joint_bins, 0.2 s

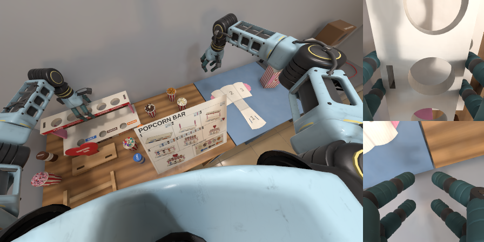R joints 86 39 -91 64 -98 72 122, 648 -289 239, 26 -1 -97, 11 99 2, 17, tips 19 -17 131, 19 17 131, -19 17 131, -19 -17 131. L joints 57 43 -53 58 63 -88 22, 570 390 148, 0 0 -100, -97 -23 0, 81, tips 19 47 131, 19 -50 131, -19 -50 132, -19 47 131. Torso joints 804. Base. Head -13 62. Camera 119 -14 686, 46 -11 -88, -22 -97 0

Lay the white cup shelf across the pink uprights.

128 128 128 128 128 128 128 41 128 128 128 128 128 128 128 128 128 128 128 128 127 126 128 124 127 130 126 151 128 128 128 128 128 128 128 128 128 128 128 128 128 128 128 128 128 128
